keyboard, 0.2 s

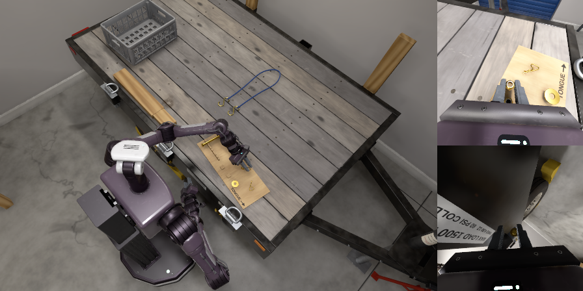R -116 1590 635, -17 42 89, -51 74 -44, 28. L 218 1453 668, 57 71 -42, -60 0 -80, 18. Base. Camera 2246, 3 88 48, 100 -4 0

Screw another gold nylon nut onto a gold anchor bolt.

L> r4 x18
